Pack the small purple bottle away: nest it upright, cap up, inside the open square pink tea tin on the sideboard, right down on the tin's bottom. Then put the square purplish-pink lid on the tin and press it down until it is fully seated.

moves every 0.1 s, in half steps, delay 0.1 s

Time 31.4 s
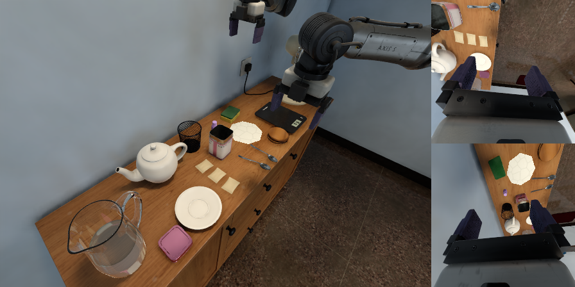C545 R529560448500600500575500434094e573540512 L553576352500600500575500434094e634529365

hold
R500504500 L500504500
R500514500e500514500 L500514500e500514500
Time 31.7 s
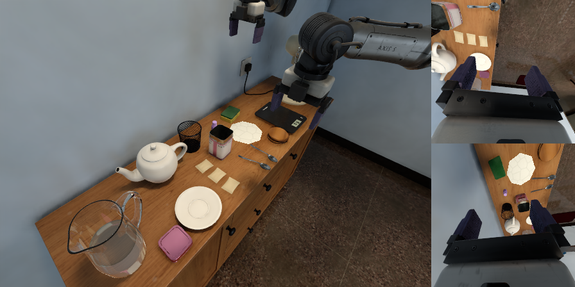C545 R529561448500600500575500434094e573540512 L553576352500600500575500434094e634529365

R500528500e500532500 L500530500e500530500
R500542500e500542500 L502544501e500544500
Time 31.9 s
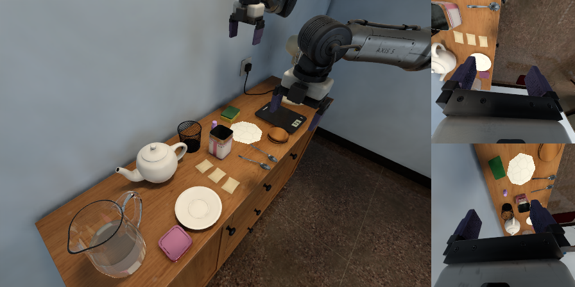C545 R529564448500600500575500434094e573543512 L553579352500600500575500434094e634532365

R500552500e502544501 L500552500e499544502
R500552500e503542504 L500552500e499544502
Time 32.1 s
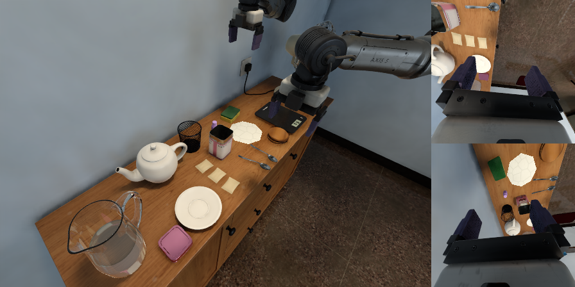C545 R529569448500600500575500434094e573547512 L553584352500600500575500434094e634537365

R502548501e502542501 L500546500e500544500
R500542500e500542500 L500540500e500542500
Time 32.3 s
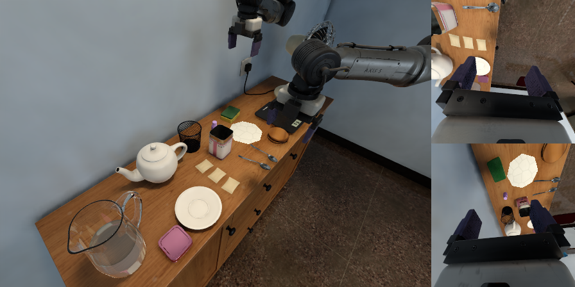C545 R529574448500600500575500434094e574552512 L553590352500600500575500434094e634541365

R500542500e500542500 L500540500e500542500
R500540500e500542500 L500542500e500542500
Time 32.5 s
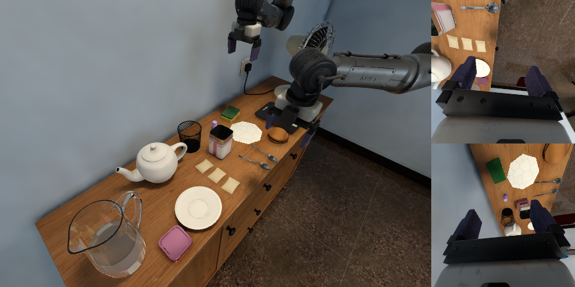C545 R529578448500600500575500434094e574556512 L553594352500600500575500434094e634546365

R500542500e500542500 L500544500e500542500
R500540500e500542500 L500540500e500542500
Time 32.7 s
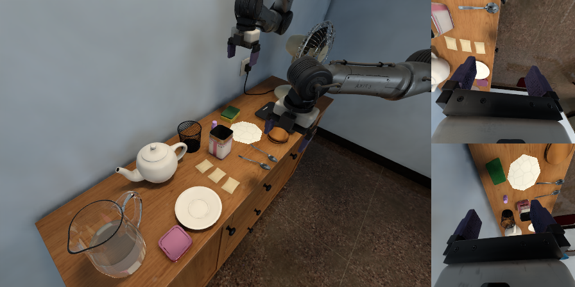C545 R529583448500600500575500434094e574561512 L553598352500600500575500434094e634550365

R500542500e500542500 L500540500e500542500
R500540500e500542500 L500540500e500542500
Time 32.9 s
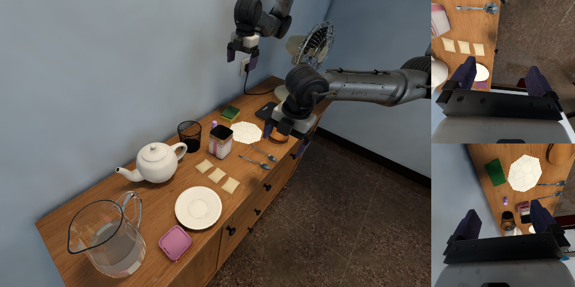C545 R529587448500600500575500434094e574565512 L553603352500600500575500434094e634555365

R500538500e498542499 L500538500e501542498
R500528500e497542496 L500526500e500538496
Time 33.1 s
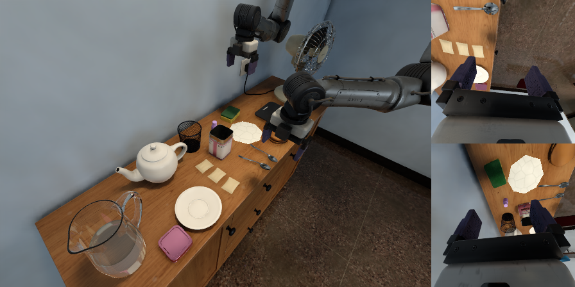C545 R529591448500600500575500434094e574569512 L553607352500600500575500434094e634559365

Re497526496 L498512499e499522497
hold
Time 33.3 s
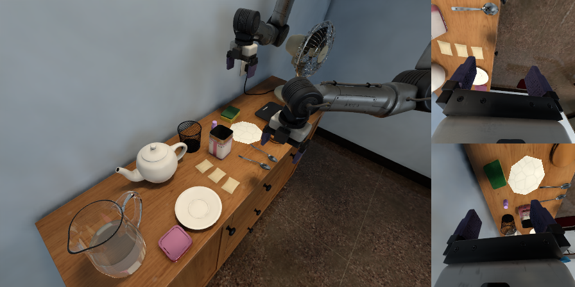C545 R529593448500600500575500434094e573573512 L553608352500600500575500434094e634562365

hold
hold
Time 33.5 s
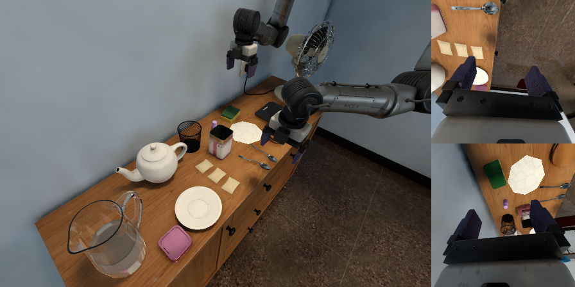C545 R529593448500600500575500434094e573573512 L553608352500600500575500434094e634562365

L502502501
R499502497500500500460
R487516487500504500460
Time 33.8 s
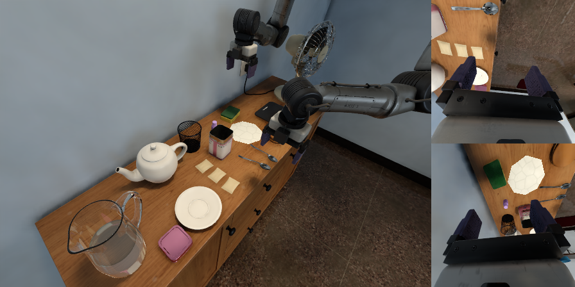C545 R529593448500600500575500434094e573573512 L553608352500600500575500434094e634562365

R471532472500506500460
R454548457500510500460
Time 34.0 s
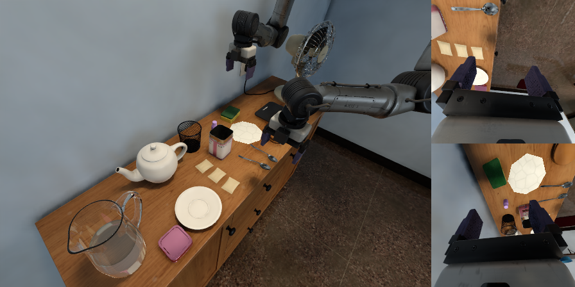C545 R526596445500600500573500432081e572573509 L553608352500600500575500434094e634562365

R444558447500514500500
R438564440500514500500
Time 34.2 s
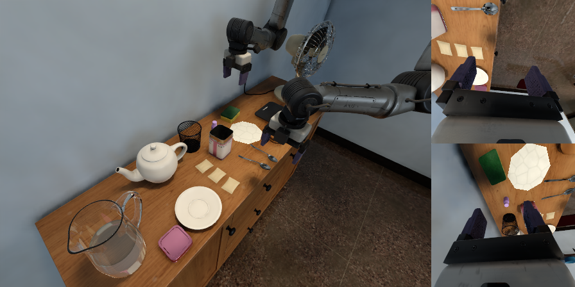C545 R521602440500600500570500429063e569575503 L553608352500600500575500434094e634562365

R437566439499514502500
R439572443499516502500
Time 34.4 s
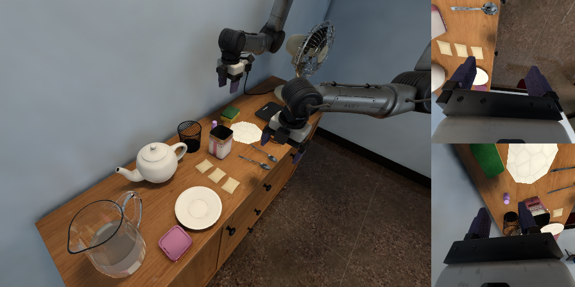C545 R514609433500600500566500425050e565575496 L553608352500600500575500434094e634562365

R445578448499516502500
R459586462499510502500
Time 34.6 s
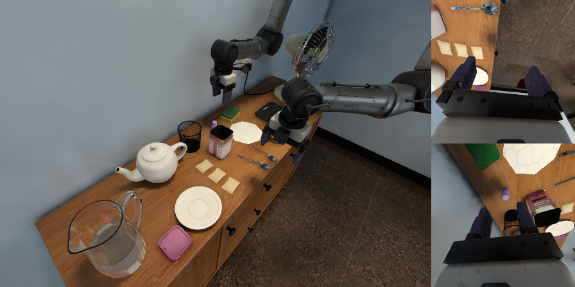C545 R508617428500600500562500421050e561576490 L553608352500600500575500434094e634562365

R472590475
R487578489
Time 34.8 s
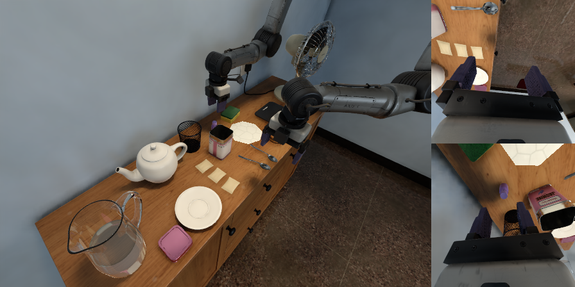C545 R505627425500600500561500420050e559575486 L553608352500600500575500434094e634562365

R496556496
R498530499
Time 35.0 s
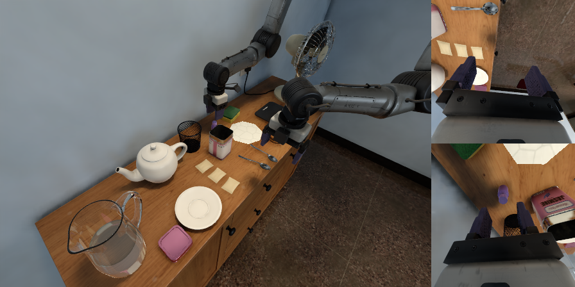C545 R504633424500600500561500420050e559575485 L553608352500600500575500434094e634562365

R500512500500500500500
hold
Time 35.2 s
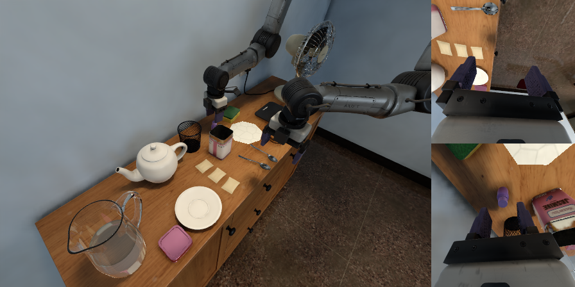C545 R504635424500600500561500420050e558575484 L553608352500600500575500434094e634562365

hold
R501518503
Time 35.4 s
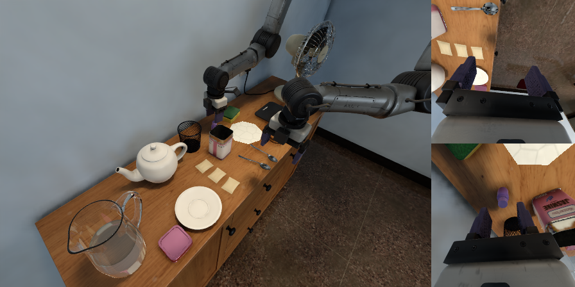C545 R504634424500600500561500420050e558575484 L553608352500600500575500434094e634562365

R504538504500500500480
R504544504
